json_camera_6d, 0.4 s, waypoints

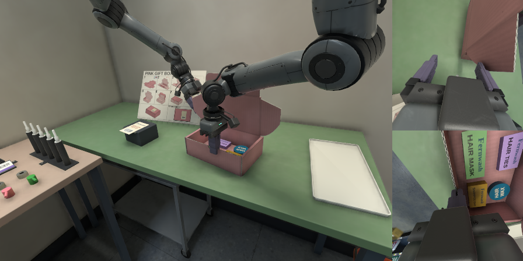R 66 69 696, 7 89 44, 64 -38 67, 3. L 36 -112 905, 54 84 -5, -65 38 -66, 94. Base. Camera 445, -7 -89 -44
{"right": {"position": [0.066, 0.069, 0.696], "rotation": [-0.762, -0.238, 0.602, 0.644, -0.377, 0.666], "gripper": 0.003}, "left": {"position": [0.036, -0.112, 0.905], "rotation": [0.537, -0.389, -0.748, -0.645, 0.381, -0.662], "gripper": 0.094}, "base": [0.000, 0.000, 0.000]}

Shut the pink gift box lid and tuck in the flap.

{"right": {"position": [0.066, 0.069, 0.697], "rotation": [-0.763, -0.237, 0.601, 0.643, -0.376, 0.668], "gripper": 0.000}, "left": {"position": [0.050, -0.108, 0.860], "rotation": [0.536, -0.395, -0.747, -0.646, 0.378, -0.663], "gripper": 0.094}, "base": [0.000, 0.000, 0.000]}
